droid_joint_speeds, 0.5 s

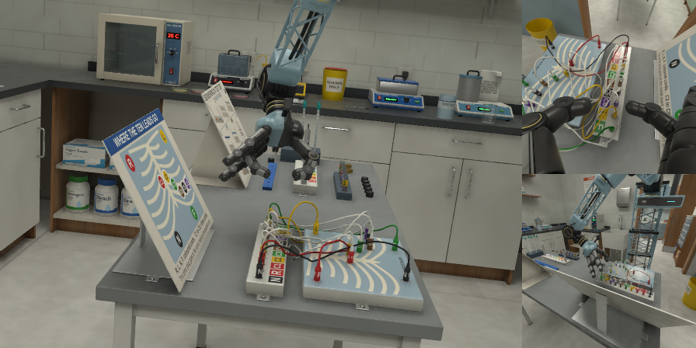R joints 16 86 -36 76 -104 -90 98, 642 -244 953, 3 77 -63, 100 -3 1, 48, tips 0 -37 158, 30 122 159, 0 34 160, -30 124 157. Torso joints 829. Camera 908 1138 1298, -15 -96 -24, -99 13 9

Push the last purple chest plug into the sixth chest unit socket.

[0.25, -0.09, -0.06, 0.44, 0.10, 0.01, -0.27, 0.69, 0.000, 0.000, 0.000, 0.000, 0.002, -0.002, 0.000, 0.000, 0.000, 0.000, -0.003, 0.001, 0.000]
